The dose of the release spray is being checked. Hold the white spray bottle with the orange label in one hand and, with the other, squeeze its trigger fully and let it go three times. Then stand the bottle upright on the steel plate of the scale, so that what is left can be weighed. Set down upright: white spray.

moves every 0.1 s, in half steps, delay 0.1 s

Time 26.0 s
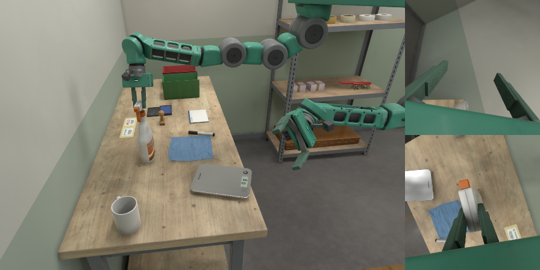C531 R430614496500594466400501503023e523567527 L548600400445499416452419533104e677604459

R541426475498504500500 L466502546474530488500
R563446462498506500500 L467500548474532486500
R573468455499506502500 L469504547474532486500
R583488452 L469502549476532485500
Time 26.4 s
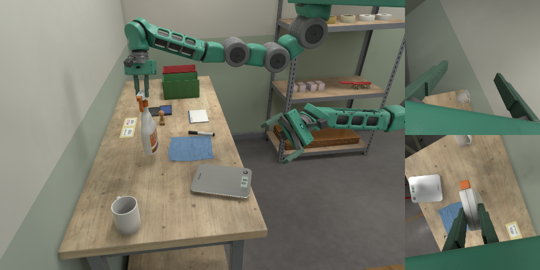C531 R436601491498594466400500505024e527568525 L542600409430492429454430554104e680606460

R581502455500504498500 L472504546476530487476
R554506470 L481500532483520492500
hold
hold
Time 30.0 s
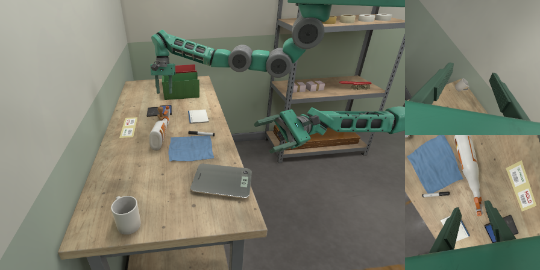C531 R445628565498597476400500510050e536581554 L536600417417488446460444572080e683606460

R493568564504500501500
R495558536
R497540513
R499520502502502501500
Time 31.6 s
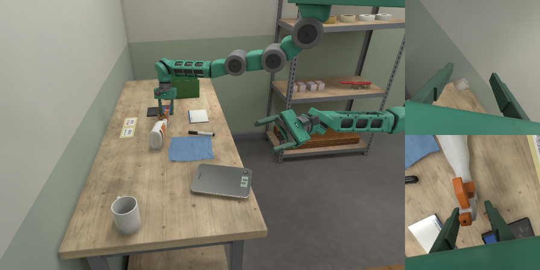C531 R443664575498598479400500510050e533588558 L536600417417488445460444572080e683606460

R499526496
R500512498
hold
hold
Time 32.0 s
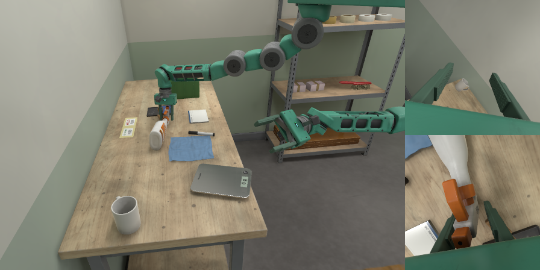C531 R443670574498598479401500510044e532588558 L536600417417488445460444572080e683606460

hold
hold
hold
hold
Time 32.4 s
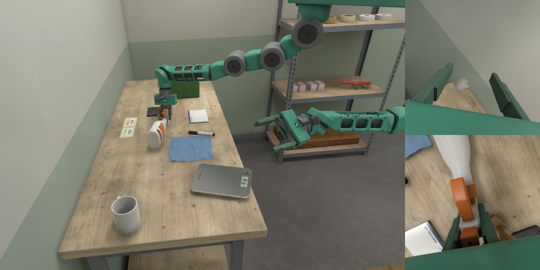C531 R443670574498598479401500510024e532588558 L536600417417488445460444572080e683606460

hold
R502502500
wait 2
R501492498500500500497
R501480496
R499458490
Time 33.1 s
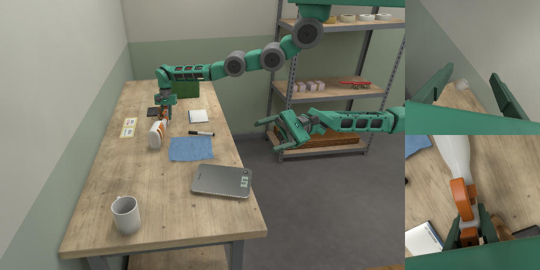C531 R443670574498598479401500510024e532589557 L536600417417488445460444572080e683606460

R496434483496498501500
R494416475
R492406467492500500500e502478491
R491410463
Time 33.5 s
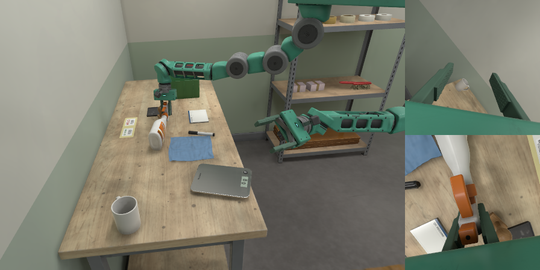C531 R443660571498598480401500510024e534590555 L536600417417489445460444572080e683606460

R493422463490500501500
R495444470
R497462478
R497480488
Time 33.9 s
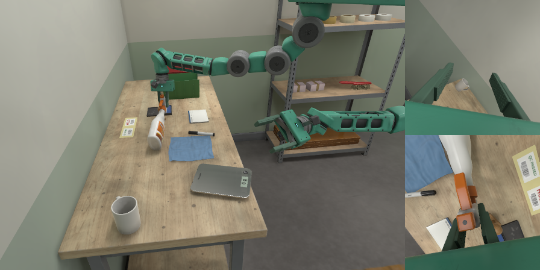C531 R442646564498598479401500510024e534587553 L536600417417488445460444572080e683606460

R499488494
R500492498492500502500
R498494499490500502500
hold
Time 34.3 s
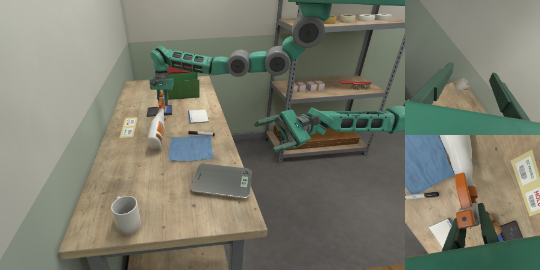C531 R442644563498598478401500510024e534586552 L536600417417488445460444572080e683606460

R498494499490500501500
hold
hold
hold
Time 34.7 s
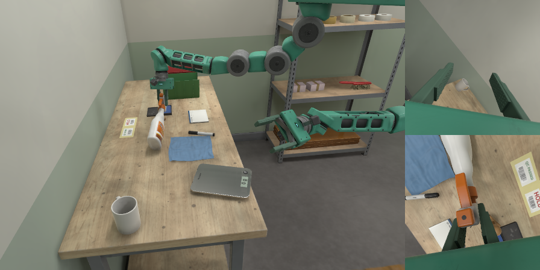C531 R442644563498597476400500510024e534586553 L536600417417488445460444572080e683606460

hold
hold
R498494499
hold
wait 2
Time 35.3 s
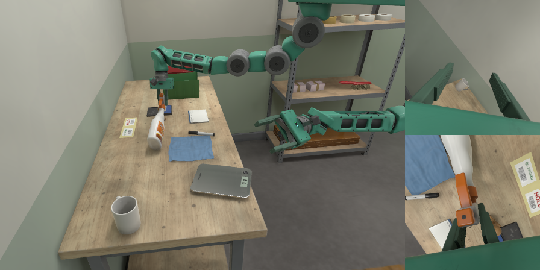C531 R442644563498597476400500510024e534586553 L536600417417489445460444572080e683606460

R498488492
R496478484
R495462470494500501500
R491448457492500502500
R491436440490500501500
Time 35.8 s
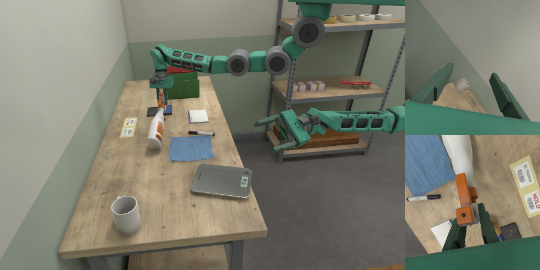C531 R441641561498597476400500510024e534585552 L536600417417489445460444572080e683606460

R489430431490500501500
R489436422496500501500
R488436419496500501500
R489442414494500500500
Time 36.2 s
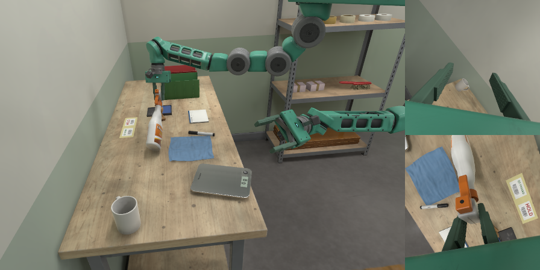C531 R440630549497597474400500510024e533583548 L536600417417489445460444572080e683606460

R488448412490500501500
R487454408490500502500
R486462404490500502500
R486468403490500502500
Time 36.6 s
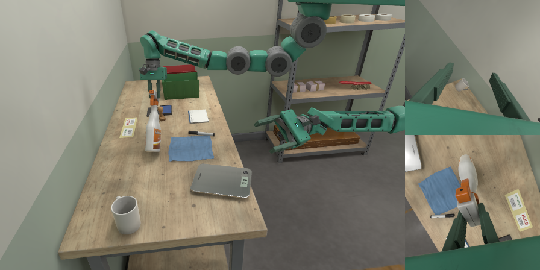C531 R438621532498596473400500510024e531580541 L536600417417488445460444572080e683606460

R486474404
R487482406492500500500
R488488410492500500500
R489494422
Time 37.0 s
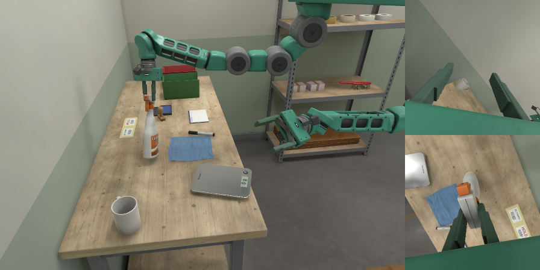C531 R436616514497596471400500510024e529578534 L536600417417489445460444572080e683606460

R492498434492500502500
R493498448
R494502458
R497502470496500499500
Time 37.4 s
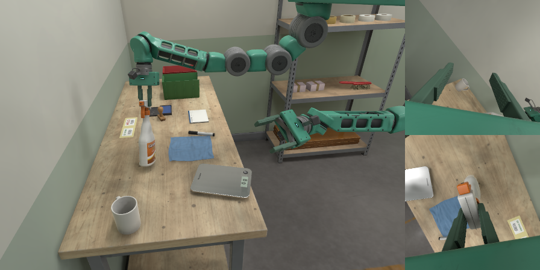C531 R434616501496595468401499510024e528577529 L536600417417489445460444572080e683606460

R498504482
R500504492
hold
hold
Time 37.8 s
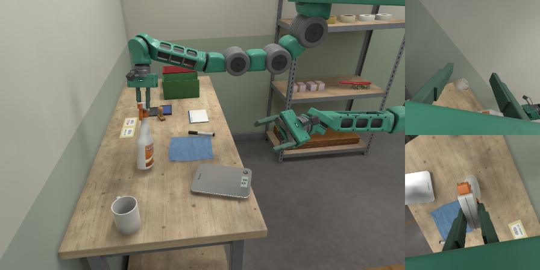C531 R433616497496594467401500510024e527577527 L536600417417488445460444572080e683606460

R502502491500500500500
R499502482504500499500
R498500466512500497500
R496502452518500498500
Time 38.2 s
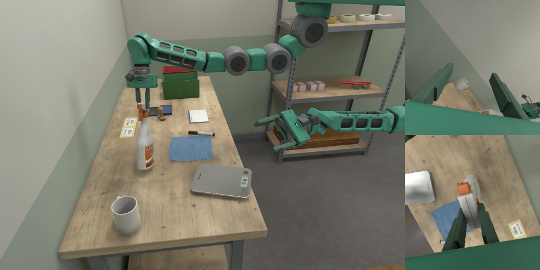C531 R433616495497595470401500510024e527576526 L536600417417488445460444572080e683606460

R496504437520500497500
R495506429514500499500
R495510429500500500500
R495510439484500502500
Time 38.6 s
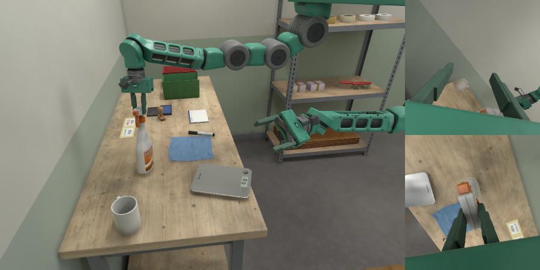C531 R432616483498598483401500510024e524568518 L536600417417488445460444572080e683606460

R497510457476500502500
R498508476474500502500
R501508487480500501500
R501508496484500500500
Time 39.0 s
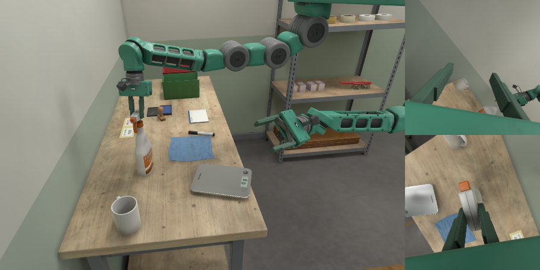C531 R431616476497596471401500510024e524568516 L536600417417488445460444572080e683606460

R501508498
R502508500
hold
R502508500496500501490
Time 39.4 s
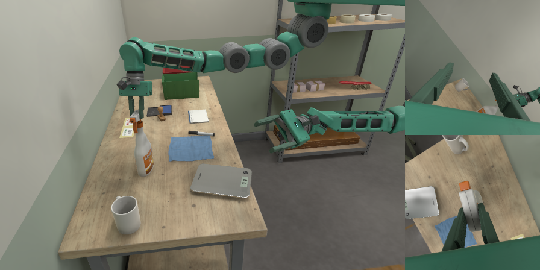C531 R431616475496595468401500510024e524570518 L536600417417488445460444572080e683606460

R502508500496500501490
R502508500496500499490
hold
hold
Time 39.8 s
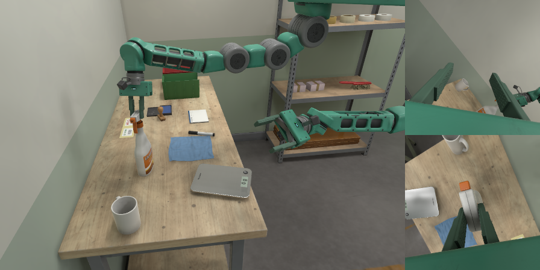C531 R431616475496594467401500510024e524570518 L536600417417488445460444572080e683606460

hold
hold
hold
hold
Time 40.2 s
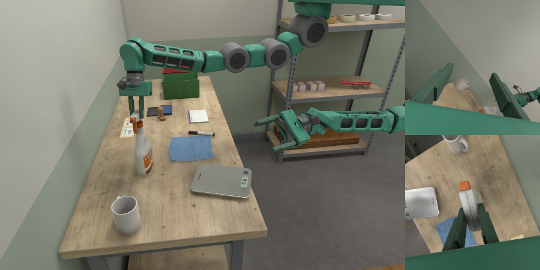C531 R431616475496594467401500510023e524570518 L536600417417488445460444572080e683606460

hold
R502496501 L500500506498504499500
R504482501498500500500 L495500514493508496500
R508454500498502500500 L490502525488514493500
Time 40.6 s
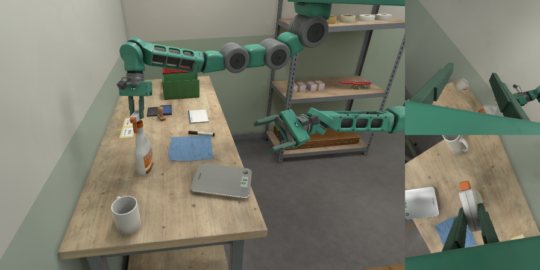C531 R431616475496594467401500510023e524570518 L536600418416488447461445574080e683606460

R511422495500504500500 L484502535483520492500
R532408486500504502500 L480502542481524490500
R564418476 L478502545481528488500
R597448467499504502500 L479506547480528486500
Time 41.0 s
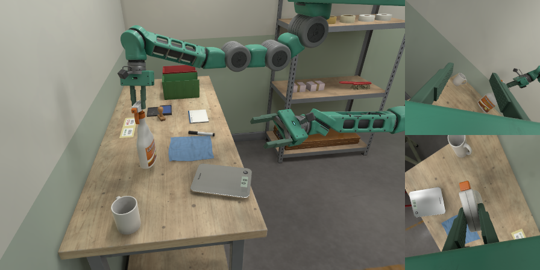C531 R436604474497595469401500512023e525569517 L533601425409488459468455584080e684606460

R608466462498504500500 L481506546478528487500
R608476462499504502500 L476504545479528489500
R608480461499502502500 L474504544479528489500
R610486460499504502500 L473506542479528489500
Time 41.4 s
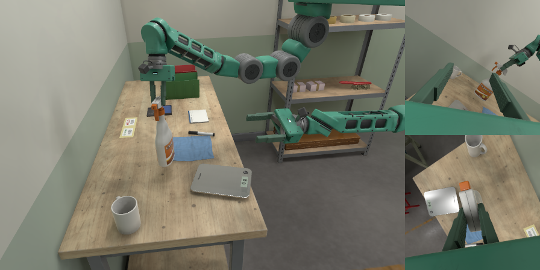C531 R456600468496595470401501515023e537580515 L529602433403492478482470593080e684604460

R612488461 L473506542479528489500
R612488461496504501500 L471506540481528488500
R610488462497504503500 L469506539481528488500e469492493
R610490460 L468508535481528488500e465504492
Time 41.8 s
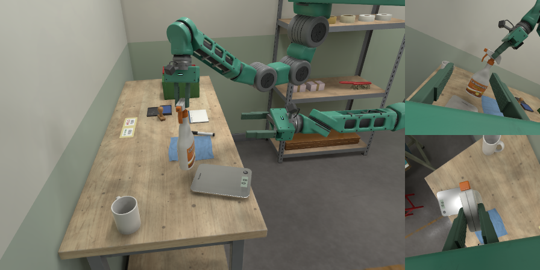C531 R478599460495595470402501518023e551589513 L524603441400498497497484599080e681601459

R610490460498504500500 L467508531481528488500e460512489
R600488464 L469504524481526490500e460508489
R587488470 L470506520483524492500e460504489
R563490478499502502500e555486515 L479508514488516493500e476504494
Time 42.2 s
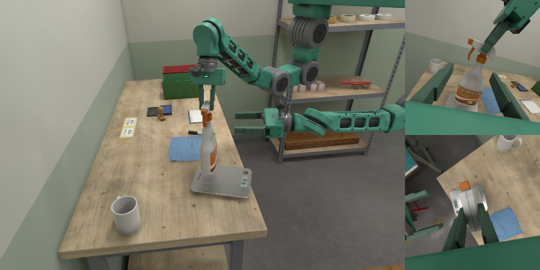C531 R498599454495595470402501520023e565594514 L518604447401505515515496599080e674602457

R540490486 L485502508493510496500
R519490493 L493500504
hold
hold
